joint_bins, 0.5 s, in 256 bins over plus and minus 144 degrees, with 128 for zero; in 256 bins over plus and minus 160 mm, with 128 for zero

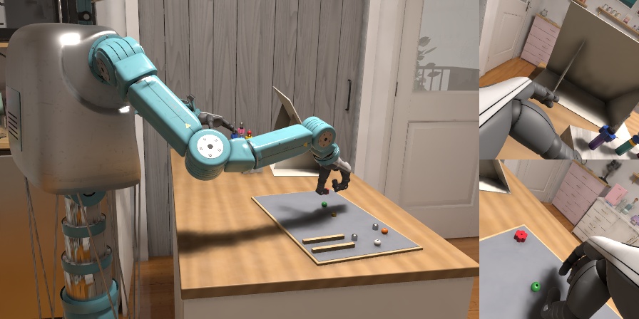R joints 24 44 2 76 53 -65 -3, 525 -485 52, 2 18 -98, 99 -10 0, 14, tips 17 26 106, 17 67 108, 6 43 74. L joints 52 14 3 35 77 -68 -6, 635 193 94, -8 -92 -37, -99 4 12, 96, tips 15 12 123, 21 -106 124, 4 -106 125. Torso joints 382. Base. Camera -360 -1256 463, 57 77 -27, 81 -59 2

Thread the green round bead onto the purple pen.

128 127 128 127 127 129 128 36 128 128 128 128 128 128 128 128 128 128 128 128 128 128 128 128 255 128 128 128 128 128 128 128 128 128 128 128 128 128
